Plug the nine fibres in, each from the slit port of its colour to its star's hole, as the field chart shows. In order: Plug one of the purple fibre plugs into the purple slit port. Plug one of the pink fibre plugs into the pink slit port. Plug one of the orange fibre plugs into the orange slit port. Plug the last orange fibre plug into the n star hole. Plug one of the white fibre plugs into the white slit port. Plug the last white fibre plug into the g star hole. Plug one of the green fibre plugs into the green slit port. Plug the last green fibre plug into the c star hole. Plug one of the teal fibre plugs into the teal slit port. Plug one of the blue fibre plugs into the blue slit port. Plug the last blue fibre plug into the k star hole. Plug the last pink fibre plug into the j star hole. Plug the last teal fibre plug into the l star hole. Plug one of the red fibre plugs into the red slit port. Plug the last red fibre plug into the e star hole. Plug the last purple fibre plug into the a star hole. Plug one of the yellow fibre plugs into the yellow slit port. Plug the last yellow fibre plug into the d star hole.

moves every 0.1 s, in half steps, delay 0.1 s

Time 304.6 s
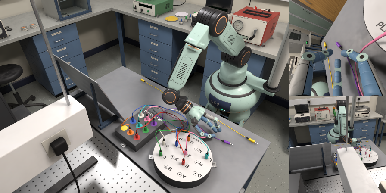C538 R570679409575550456457587525023t500477646i515509647m485509646e565578468

R528504477
R538508470
R541512471500498500500
R532520477
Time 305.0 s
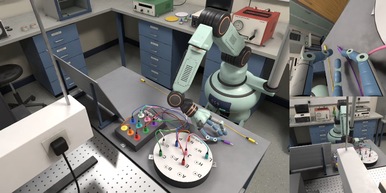C538 R577680404575550457457587525023t500477646i515509647m485509646e567578465

R519524486
R510524493
R503520498
R502512499
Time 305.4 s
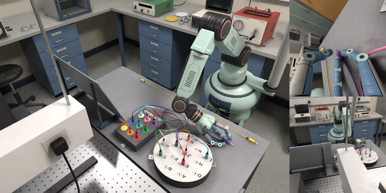C538 R580685402575550457457587525021t500477646i515506646m485506646e567581462

Ri500504501m501503501
Ri500508502m501507502
Ri500511502m501510502
Ri489502499m512502499
